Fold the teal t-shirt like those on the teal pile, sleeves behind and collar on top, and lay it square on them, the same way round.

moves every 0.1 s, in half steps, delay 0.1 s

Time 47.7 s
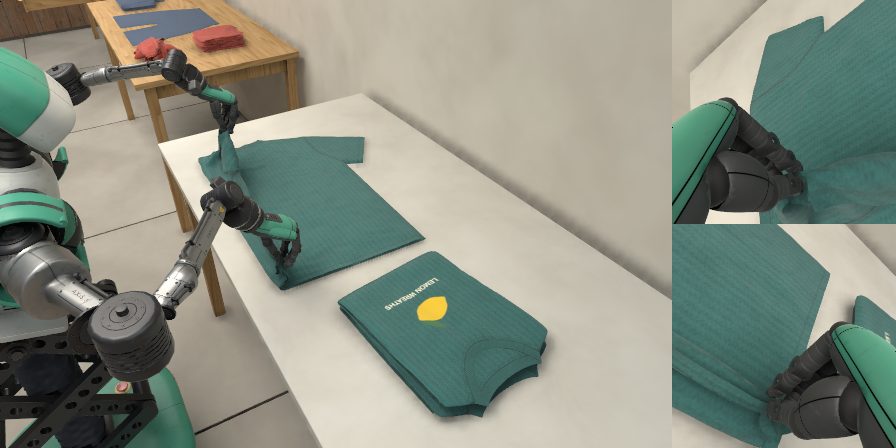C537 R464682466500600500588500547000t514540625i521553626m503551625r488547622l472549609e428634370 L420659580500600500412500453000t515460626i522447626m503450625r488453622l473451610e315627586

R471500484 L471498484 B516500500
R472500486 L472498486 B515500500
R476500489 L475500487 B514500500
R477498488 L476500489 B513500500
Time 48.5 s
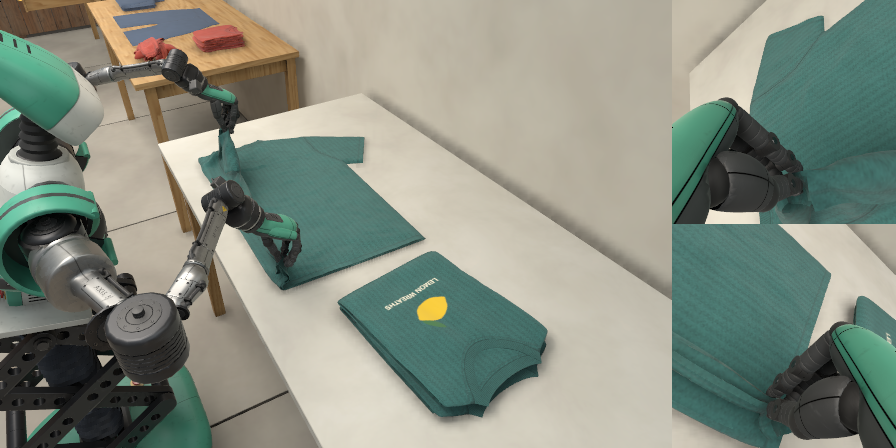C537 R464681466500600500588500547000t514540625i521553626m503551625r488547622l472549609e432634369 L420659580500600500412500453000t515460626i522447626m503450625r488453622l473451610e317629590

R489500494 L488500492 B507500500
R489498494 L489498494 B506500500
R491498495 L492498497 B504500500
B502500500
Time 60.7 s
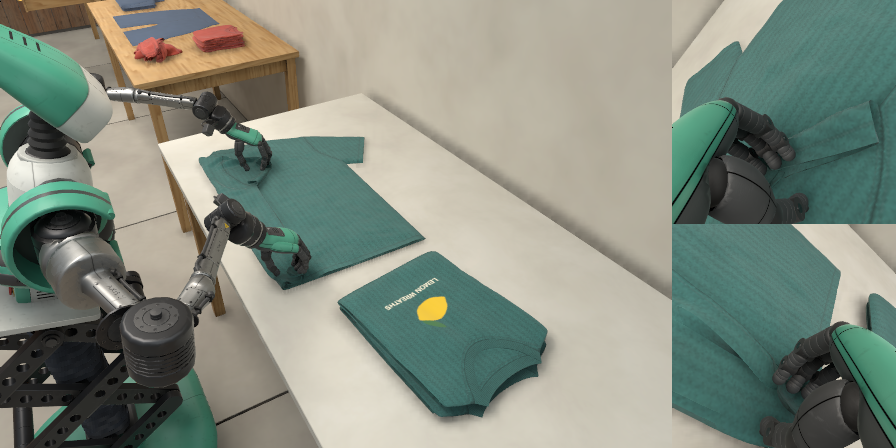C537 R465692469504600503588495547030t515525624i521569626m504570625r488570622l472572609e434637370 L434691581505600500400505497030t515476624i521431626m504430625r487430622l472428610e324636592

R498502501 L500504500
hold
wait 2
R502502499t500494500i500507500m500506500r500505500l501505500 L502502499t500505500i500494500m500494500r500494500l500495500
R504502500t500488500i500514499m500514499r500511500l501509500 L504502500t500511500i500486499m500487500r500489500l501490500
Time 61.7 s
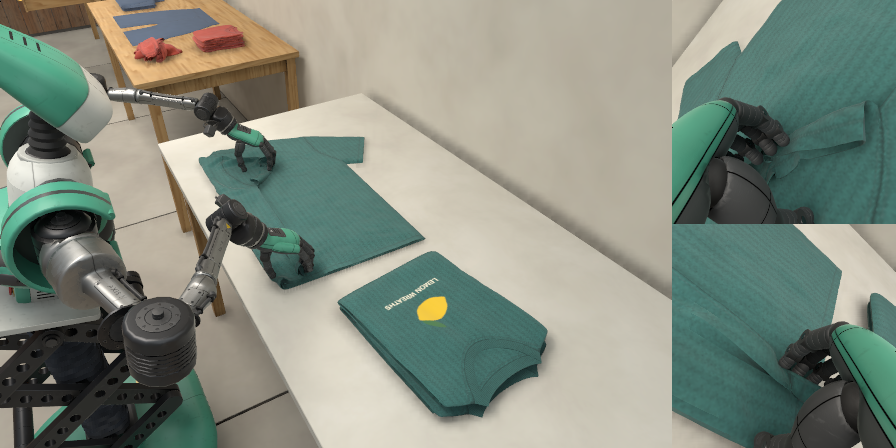C537 R466693469504600503588495547067t515508624i521592624m504588625r487586622l472588609e435638371 L436692581505600500400505497070t515492624i521407624m504408625r487413622l473412610e325636592

R506500504i500495501l500502499 L507502501t500506499i500505501m500505501
R506502504i500495501 L507502501t500494500i500505501m500502501r500501500l500499500
R505502502 L506502500t501482499i500507500m500502500
R505502502l501499501 L506502500t501472498i500511500m500503500
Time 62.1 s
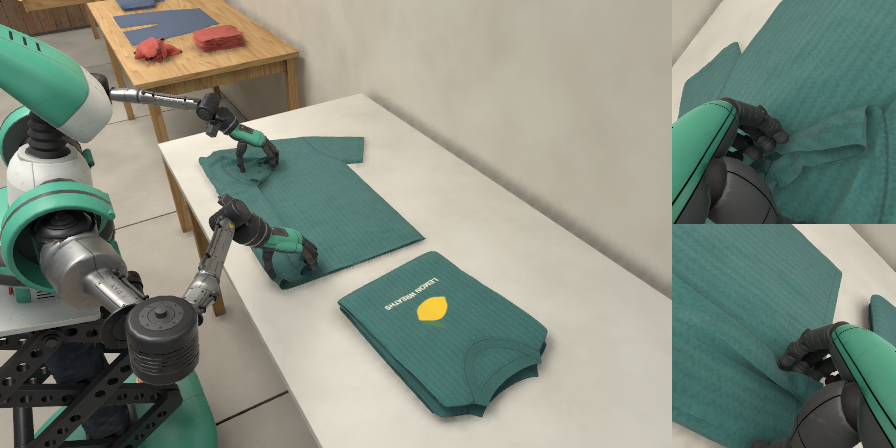C537 R467693470504600503588495547068t515505624i521589625m504588625r487588622l472590609e435638372 L437692581505600500400505497071t515496624i521412626m504408625r487412622l473411609e327636592

R505502502i500499500 L506502500t501476498i500511500m500505500r500502500l500501500
R506502504l500499501 L507502501500500500500t501487499i500508500m500507500r500507500l500506500
R508502503l500501500 L507500501t500496500i500506500m500508500r500510500l500509500
R508502503 L507500501t500501500i500504499r500510500l500509500
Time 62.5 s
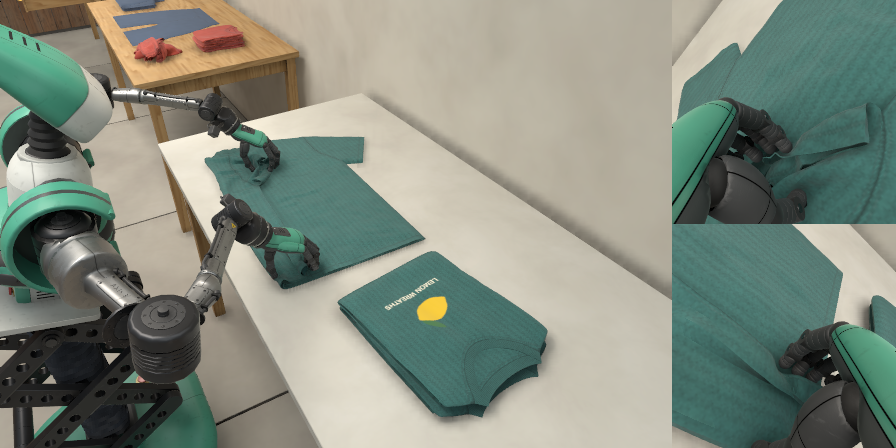C537 R468693471504600503588495547068t515505624i521588625m504588625r487588622l473589609e436638372 L438692581505600500400505497038t516472623i521423626m504414625r487417622l473416610e328637592

R505502502 Lt499502501m500505500r500508500l500507500
Li500501500l500505500
L502500499t499502501
Rt500502501 Lm500502500r500502500l500502500
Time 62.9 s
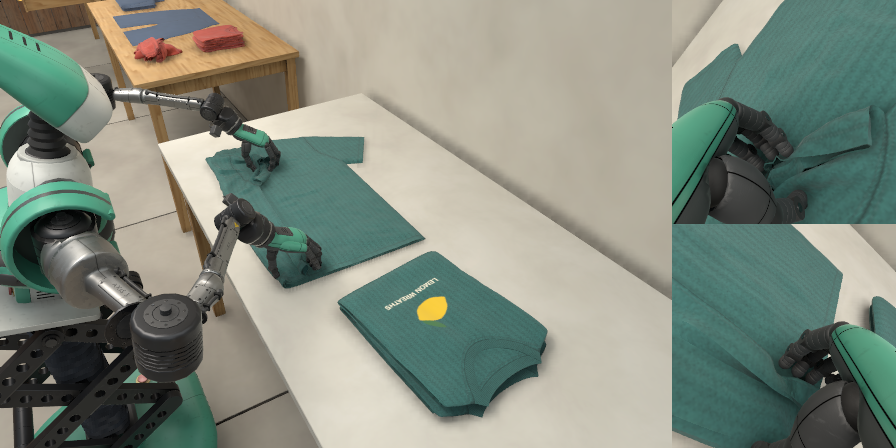C537 R469693471504600502588495547069t515504624i521588625m504588625r487588622l473590609e436638373 L439692581505600500400505497035t516474624i521426625m504420625r488426622l473425610e329637592

Lr500502500l500502500
L498502501r500502500
R500498500 Lt500502500m500502500
R500492500t500502500 L494502500t500504500m500504500r500499500l500498500
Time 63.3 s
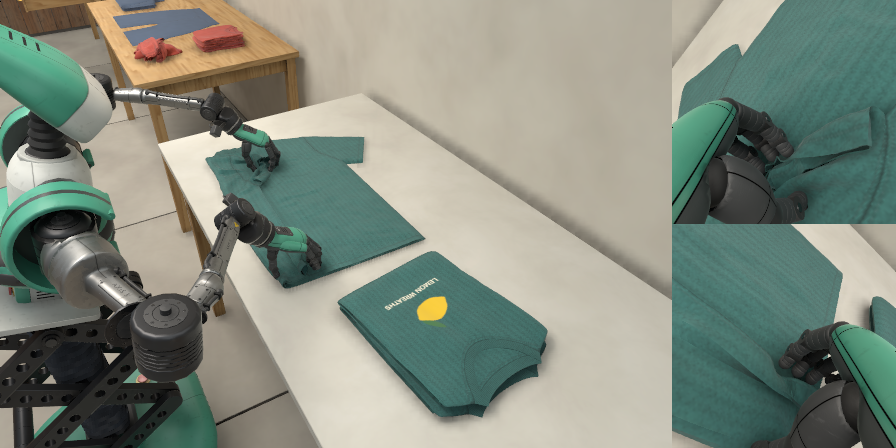C537 R469693471504600502588495547068t515505625i521588625m504588625r487588622l473590609e436638373 L439692581505600500400505497035t515474624i521427625m504422625r488429622l473427610e329637592

R501486502 L491502499t500505500m500504500r500497500l500497500
R501480502 L488502498t500505501m500504500
R501478502t500500499 L488502498t500505501
R500476500t500499500 L487502499t500505501m500502500
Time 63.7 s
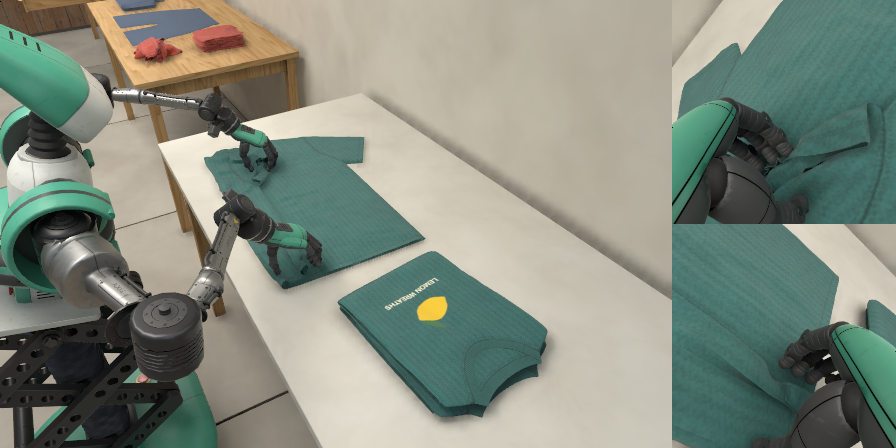C537 R469690471504600503588495547067t515507625i521588625m504588625r487588622l473590609e436637373 L437692581505600500400505497037t515478624i521427625m504426625r488426622l473424610e327637592

R500476500 L487502501
R500478500t500499500 L487504501501498502500t500505500m500502499
R500482500499502498500 L489504500
R501486502 L491504499m500501500
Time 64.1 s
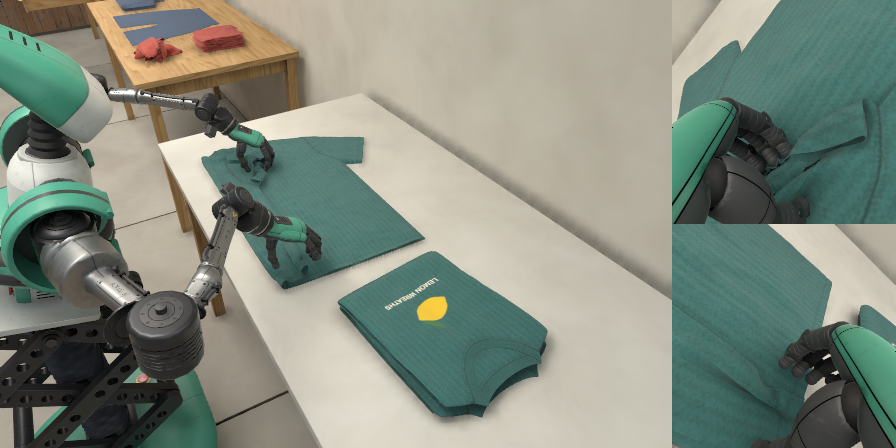C537 R469686471505600502588495547068t515505624i521588625m504588625r487588622l473590609e436636373 L435692581505600501400505496038t515480624i521427625m504427625r488426622l473424610e325637592

R501492502500500500500
hold
Lt500503501
hold
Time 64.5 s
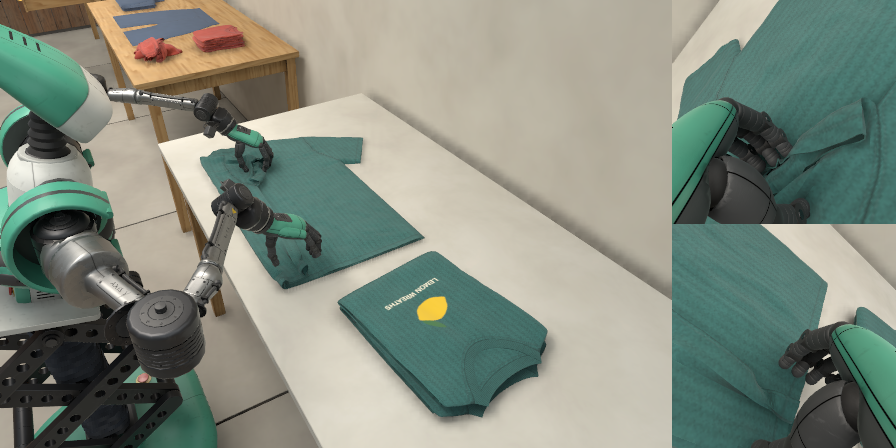C537 R469685471505600502588494547068t515505624i521588625m504588625r487588622l473590609e437636373 L435692581504600501400504496039t515480625i521427625m504427625r488426622l473424610e325637592

hold
L498500501
L498498501
L498496501m499500500
L500492500499502498500t501502500
L502490499t501501500
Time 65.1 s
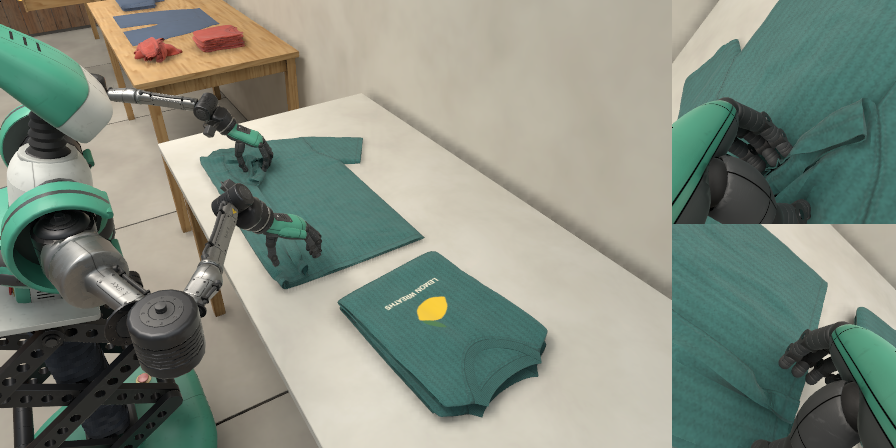C537 R469685471505600502588495547068t515505624i521588625m504588625r487588622l473590609e437636373 L435692581504600500400504496040t515482625i521427625m504427625r488426622l473424610e324636592

L502490499t500499500
L502492499t500498500m501500500
L506494500
L514496498499500498500t500498500
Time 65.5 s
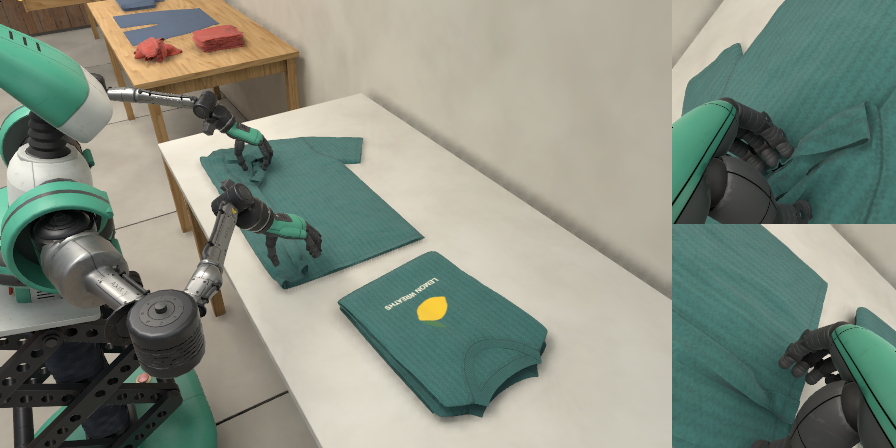C537 R469685471505600502588495547068t515505624i521588625m504588625r487588622l473590609e437636373 L435690581505600500400505497040t515481625i521427625m504427625r488426622l473424610e325636592

L524496496
L534498494500500496500
L542498496500500496500
L539500494500500496500
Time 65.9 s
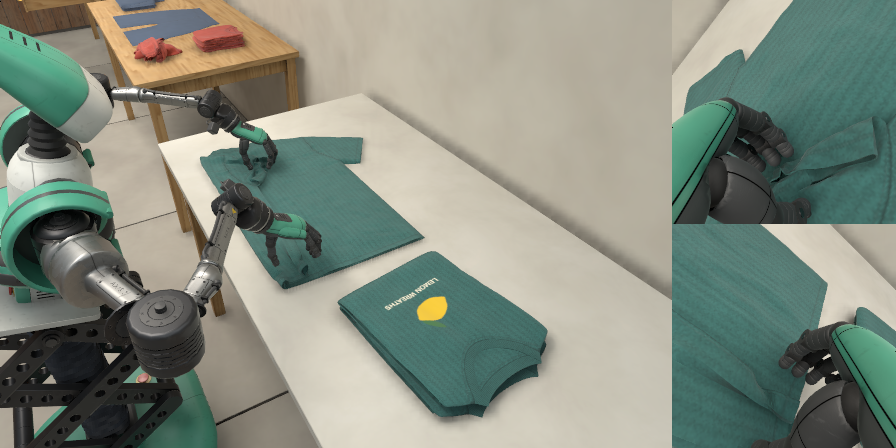C537 R469685471505600502588495547068t515505624i521588625m504588625r487588622l473590609e437636373 L441690580507600500400507497039t515480625i521427625m504427625r488426622l473424610e330637592

L535500496
L533500497501500497500
L532500498
L527500497
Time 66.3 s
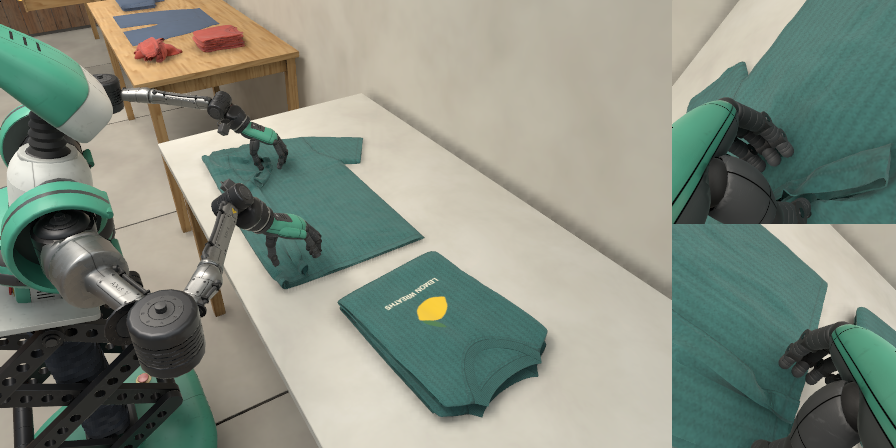C537 R469685471505600502588495547068t515505624i521588625m504588625r487588622l473590609e437636373 L447690580508600500400508497039t515480625i521427625m504427625r488426622l473424610e335637592

L524500496499500498500
L520498496
L517498499
L511498500501500497500
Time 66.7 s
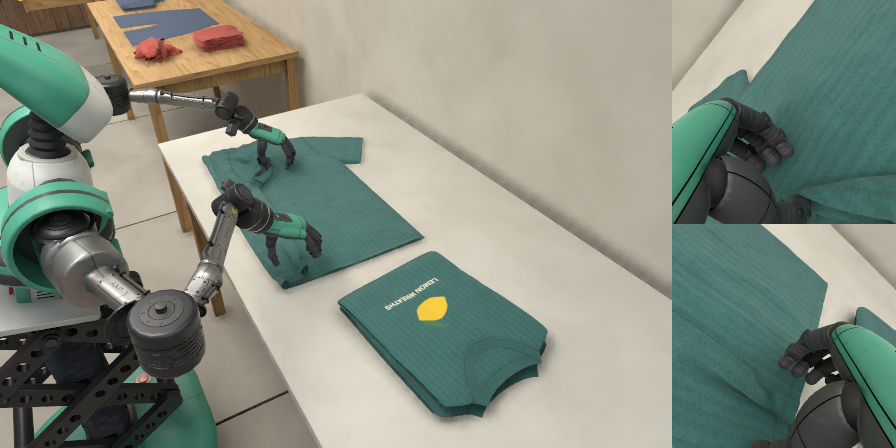C537 R469685471505600502588495547068t515505624i521588625m504588625r487588622l473590609e437636373 L453690579509600500400509497039t515480625i521427625m504427625r488426622l473424610e341638591

hold
hold
hold
hold
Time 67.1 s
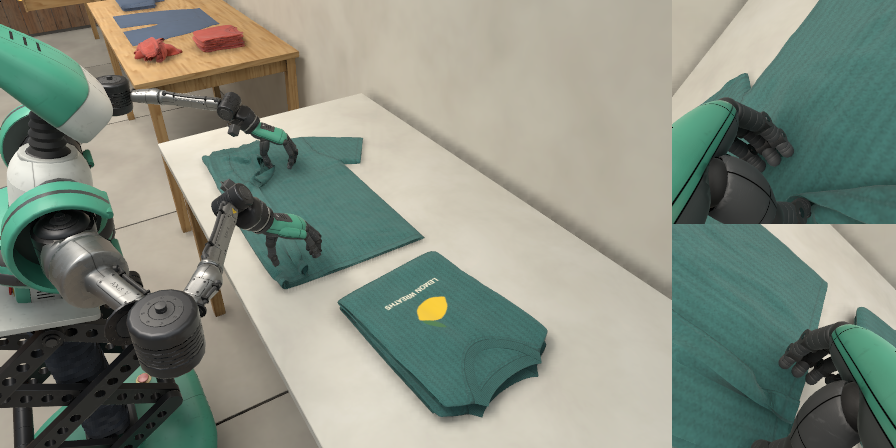C537 R469685471505600502588495547068t515505624i521588625m504588625r487588622l473590609e437636373 L454690579510599500401510497038t515480625i521427625m504427625r488426622l473424610e341638591

L502496499499498503500
L503490501500498504500
L504484500501498508500
L504482500499498509500e516484497
L504480500499498509500
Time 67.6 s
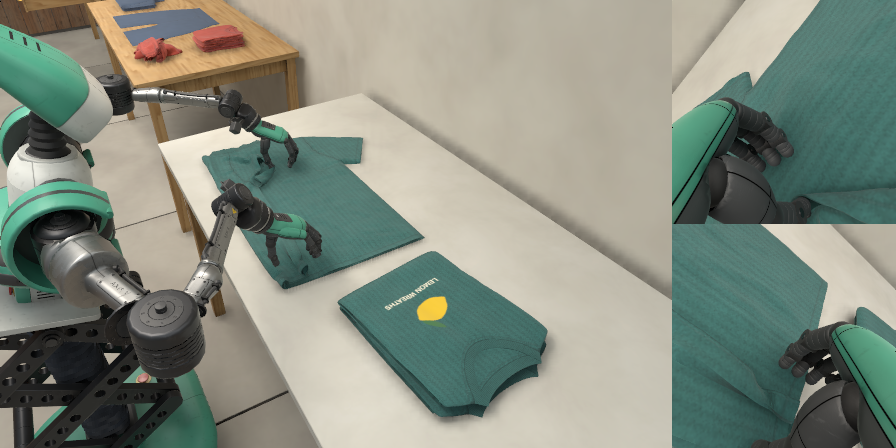C537 R469685471505600502588495547068t515505624i521588625m504588625r487588622l473590609e437636373 L454688579506600500400506496038t515480625i521427625m504427625r488426622l473424610e344636591

L503478503499496509500
L503476501500496511500
L503472501499494509500
L503472503500494506500
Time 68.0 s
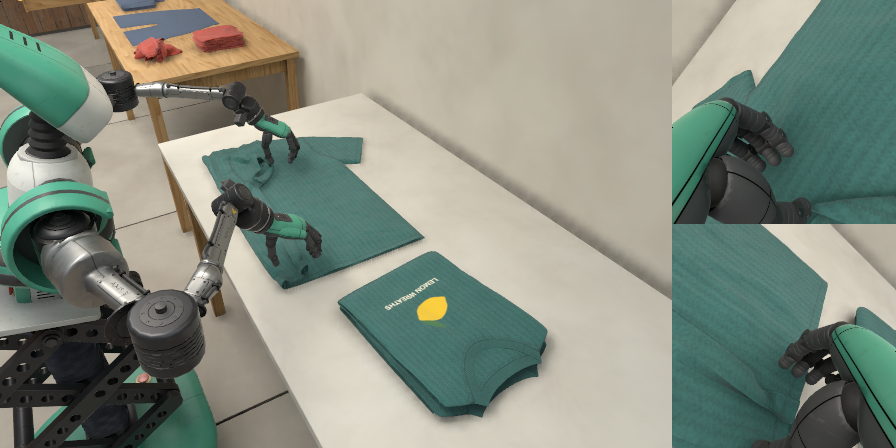C537 R469685471505600502588495547068t515505624i521588625m504588625r487588622l473590609e437636373 L455683579500600500400500493038t515480625i521427625m504427625r488426622l473424610e347634590

L501474502500494506500
L501476502500496504500
L500478504500496504500
L500480504499496503500
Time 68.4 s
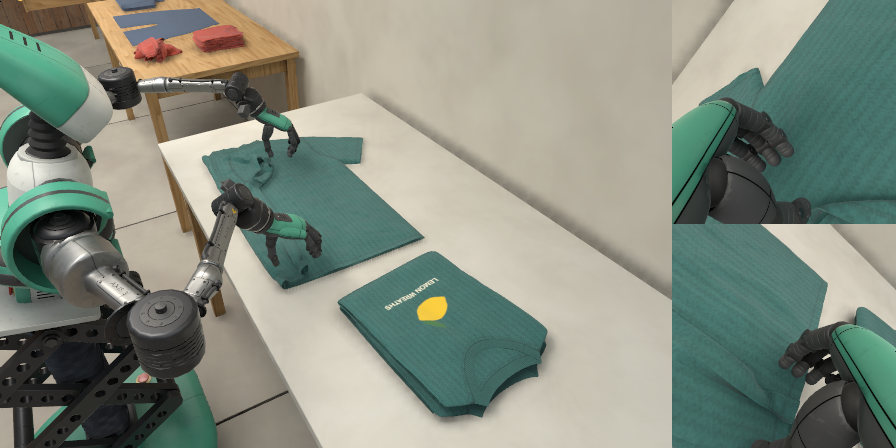C537 R469685471505600502588495547068t515505624i521588625m504588625r487588622l473590609e437636373 L455678580496600499401496489038t515480625i521427625m504427625r488426622l473424610e349632590

L499484503501496502500
L498490501
hold
hold
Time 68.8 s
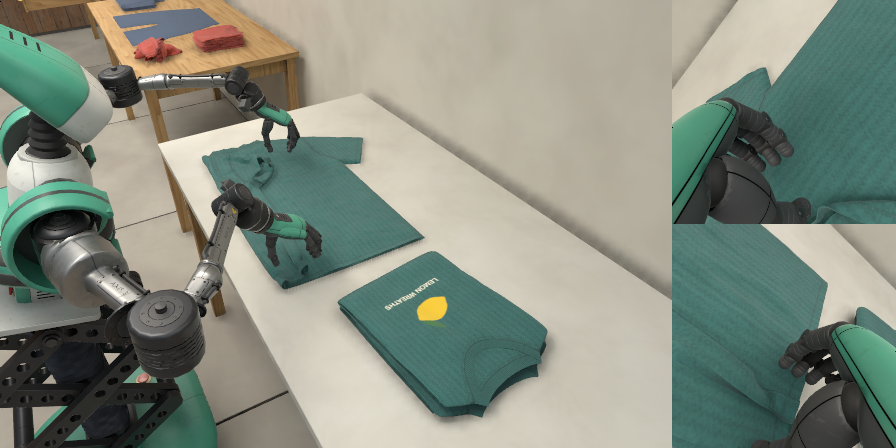C537 R469685471505600502588495547068t515505624i521588625m504588625r487588622l473590609e437636373 L455676580495600499401495487038t515480625i521427625m504427625r488426622l473424610e349631590

hold
B502500500
B507500500
B515500500
B523500499
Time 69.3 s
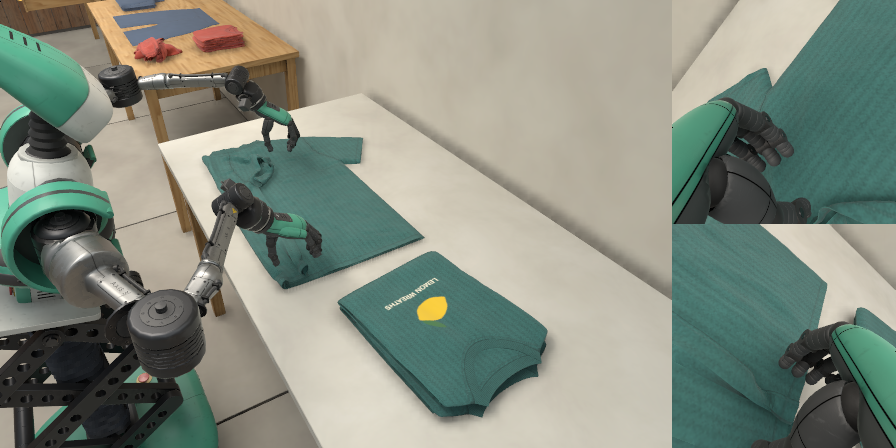C537 R470684472505600503588494547068t515505624i521588625m504588625r487588622l473590609e439636374 L456675581495600500401495487038t515480625i521427625m504427625r488426622l473424610e351631591

B529500499
B534500499
B536500499
B537500499
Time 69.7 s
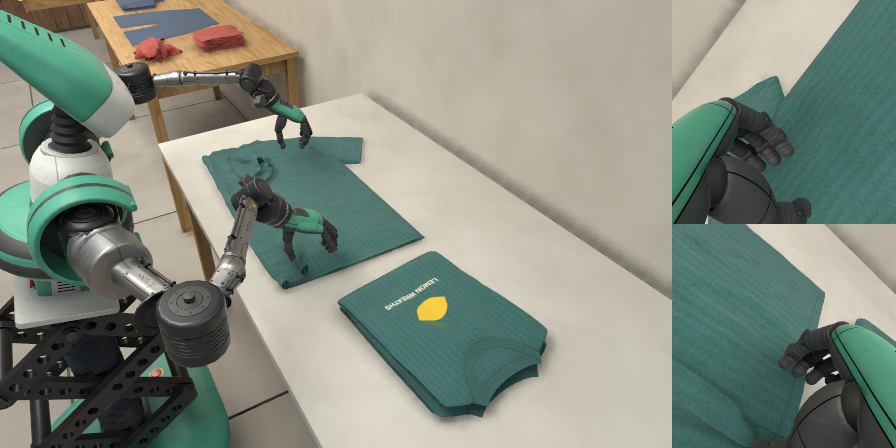C537 R480685477505600502588495547068t515505624i521588625m504588625r487588622l473590609e447636378 L465676586495600499401495487038t515480625i521427625m504427625r488426622l473424610e359631595

L500500500 B535500499
B532500500
B526500499
B519500500
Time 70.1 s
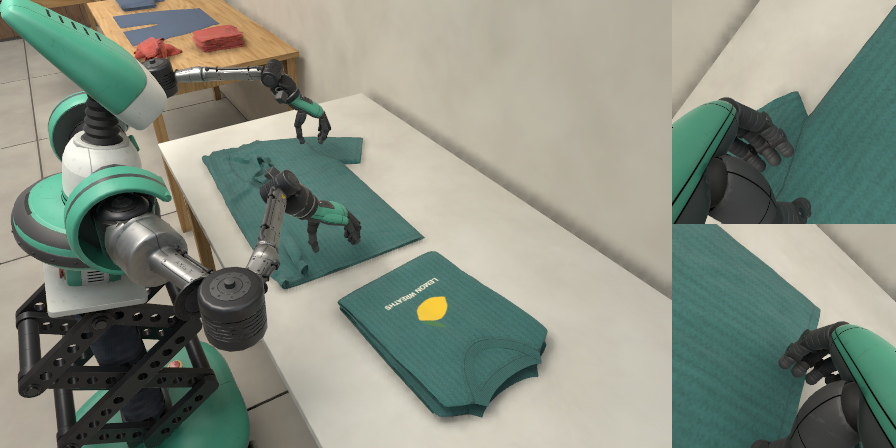C537 R494685484505600502588495547068t515505624i521588625m504588625r487588622l473590609e461636386 L480676593495600499401495488038t515480625i521427625m504427625r488426622l473424610e375631603

B511500499
hold
hold
hold
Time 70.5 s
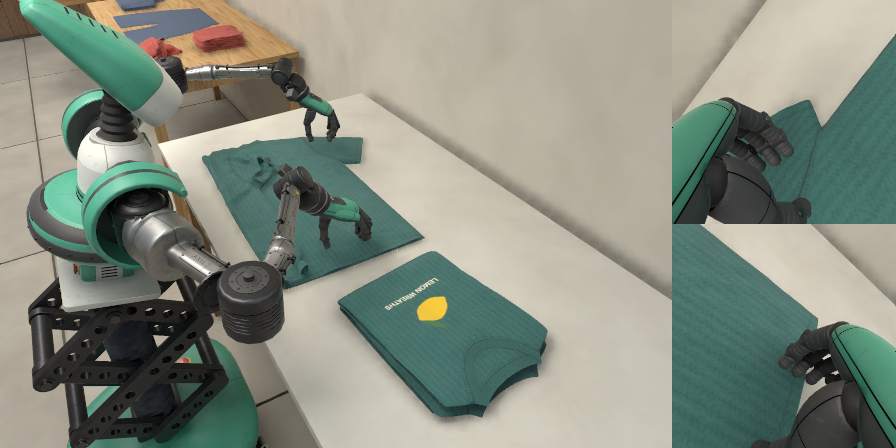C537 R497685485505600502588495546068t515505624i521588625m504588625r487588622l473590609e464636387 L483676594495600499401495488038t515480625i521427625m504427625r488426622l473424610e377631604

hold
hold
R518500507t500502500i500497500m500498500r500498499l500498500 L512504512t500496499i500502500m500502500r500503500l500501500
R537498515t500508500i500491500m500492500r500493499l500493500 L523506523499498498500t500494499i500505500m500505500r500506500l500503500
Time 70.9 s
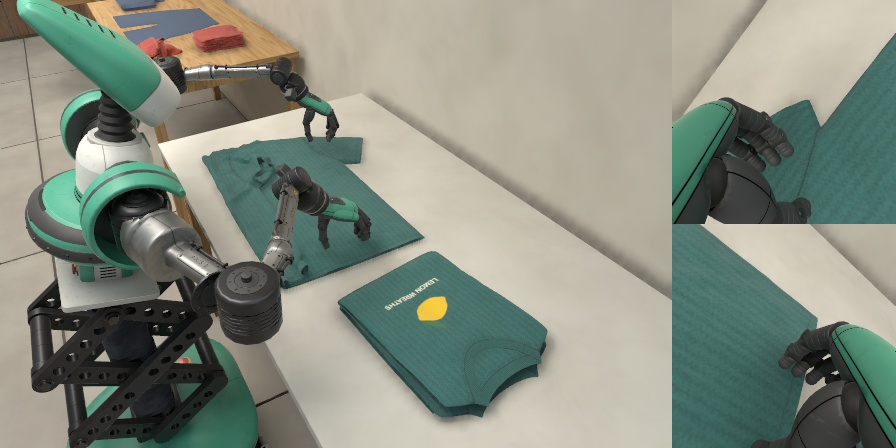C537 R497685485505600502588495546068t515505624i521588625m504588625r487588622l473590609e464636387 L483676594495600499401495488038t515480625i521427625m504427625r488426622l473424610e378631604

R556498524499500503500t500512500i500487500m500488500r500488500l500488500 L536510535m500505500
R568500532t500512500i500488500m500488500r500488500l500488500 L544512542501496497500t499500500i501500500m500501500l500505500
R580500536499500503500t500511500i500488500m500488500r500488500l500488500 L550512551501496497500t500493499i500503499m500502499
R587498537499500503500t500510500i500495500m500493500r500495500l500495500 L554514556500496496500t500500501i500502500m500501500l500501500
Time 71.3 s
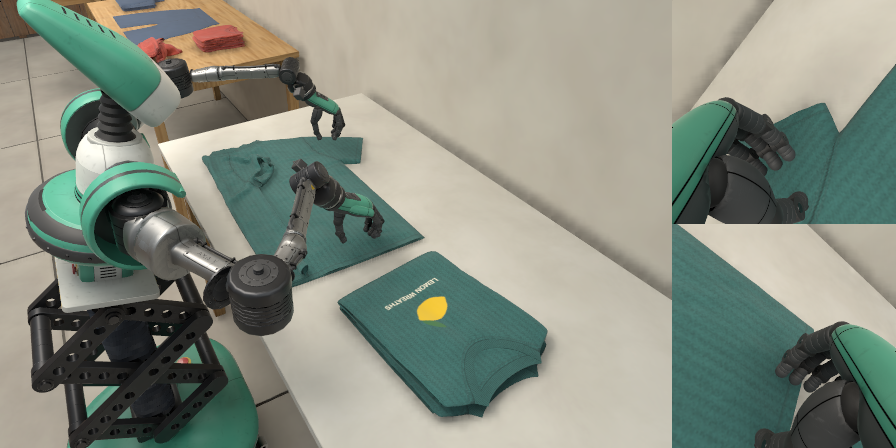C537 R509685491503600502588496546042t515517624i521574625m504576625r487575622l473576609e470637395 L491678602496600499401496486030t515475624i521430625m504431625r488432622l473428610e385633602

R590498538499500503500t500504500i500495500m500495500r500495500l500496500e535496557 L556516557500496496500t500497500m500502500l500501500
R589498541t500503500m500496500r500497500l500498500 L556516557503496497500t501490497i500506499m500504499
R585498538498500501500i500499500m500499500 L553514554503496497500t500501500i500500501m499500500
R577498533t500510498i500495499m500497499 L549512549i500499500m500499500
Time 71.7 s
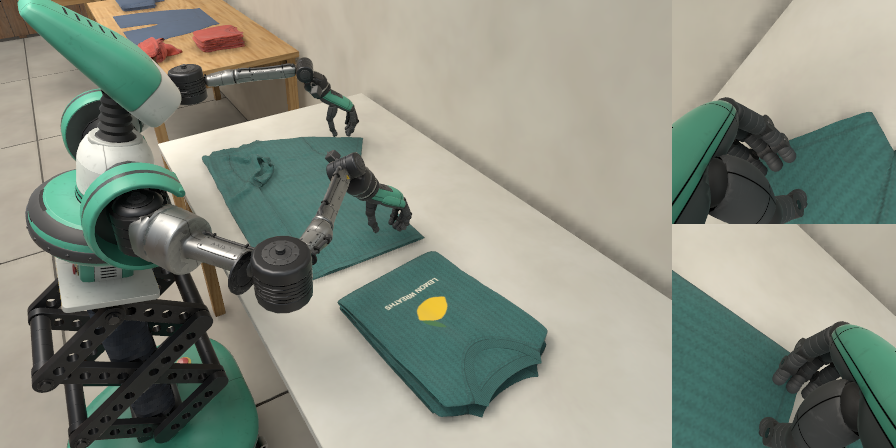C537 R527685499501600501589499547029t515524624i521568625m504568625r487569621l473571609e477637407 L502681613498600499401498483018t516468623i521435625m504434625r488432622l472430610e397636595

R563498526500500500500t500502500i500499500m500499500 L541510541502498495500
R548498521500500500500t500508498i500496499m500497499 L532508530i500499500
R527498513t500497501i500502501m500500501 L519502518501498497500
hold
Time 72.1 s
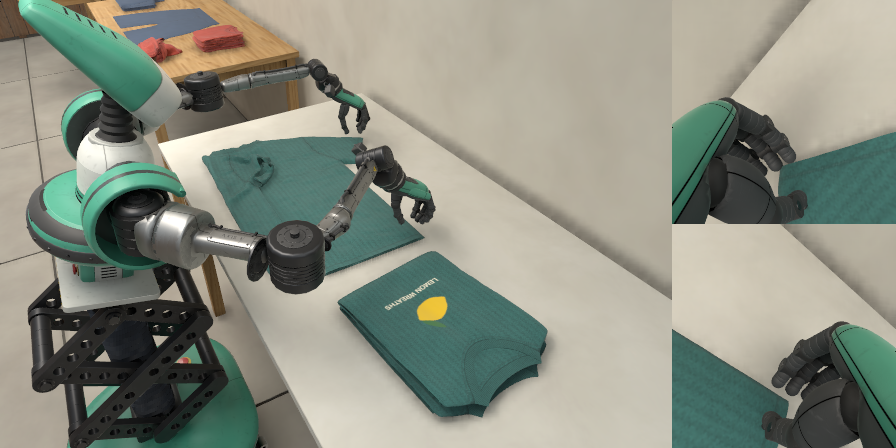C537 R538685504499600500588501547020t515531623i521565625m504566625r487568621l473570609e480638416 L510684621500600499402500482026t515474624i521433625m504433625r488432622l472430610e408637587

hold
R499498498
hold
hold
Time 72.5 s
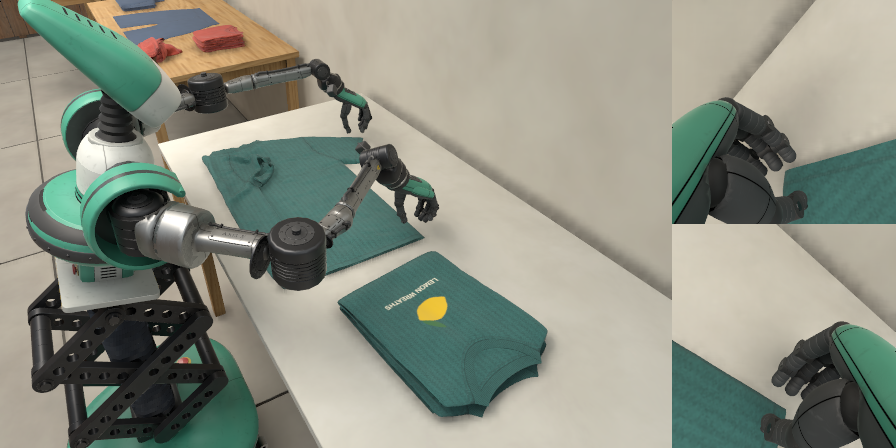C537 R539685504500600500588500547025t515527625i521567626m504567626r487568621l473570609e480638416 L510683621500600500402500482026t515474624i521433625m504433625r488432622l472430610e408637587

L485494495500498500500t500501500i500499500m500499500r500499500l500499500e471490523
L469488487500496500500
L454482483500494500500m500499500
L447482477500494500500t500501500i500499500
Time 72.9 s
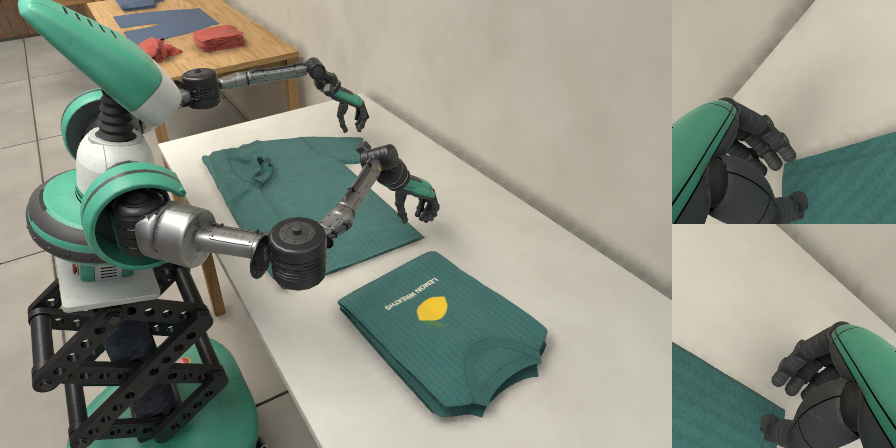C537 R539685504500600500588500547025t515527625i521567626m504567626r487568621l473570609e480637416 L505682619500600500402500479028t515475624i521432625m504432625r488431622l472429610e400635594

L440480475500494500500
L433480470501492502500
L426478468498492501500
L421478466498492501500
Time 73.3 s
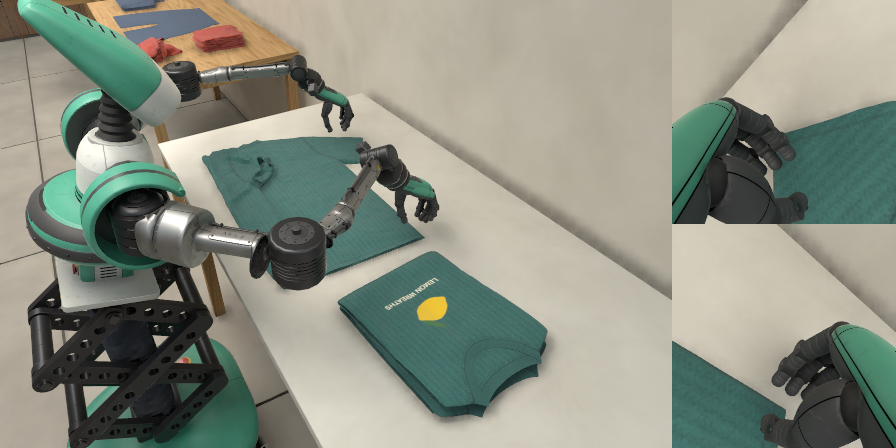C537 R539685504500600500588500547025t515527625i521567626m504567626r487568621l473570609e479637416 L492677614500600501403501474029t515475624i521431626m504431625r488431622l472429610e384632602

L415482464498490501500e417488524
L415486462501490502500e419488519
L414490460501490502500e421492514
L412496461499490503500
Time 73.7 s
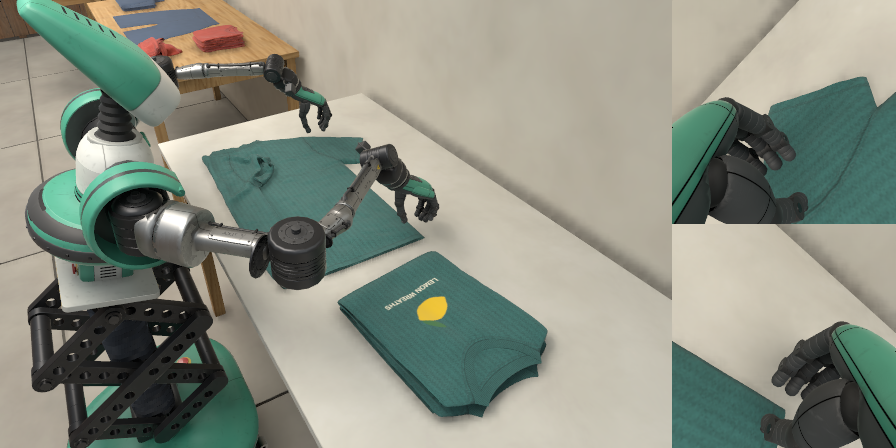C537 R539685504500600500588500547025t515527625i521567626m504567626r487568621l473570609e480638416 L475675606501600501406501467029t515475624i521431626m504431625r488431622l472429610e367631606

L415496462498490501500
L415500462498490501500
L417500463499492503500
L422502465499492503500
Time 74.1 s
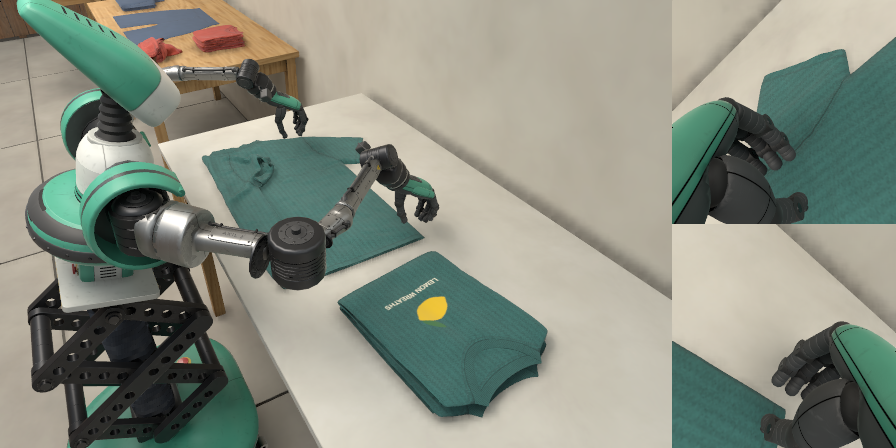C537 R539685504500600500588500547025t515527625i521567626m504567626r487568621l473570609e479637416 L458675599501600501408501461029t515475624i521431626m504431625r488431622l472429610e351632607

L430504467499492503500
L433506470499492503500
L441504473498492501500
L449506476500494500500
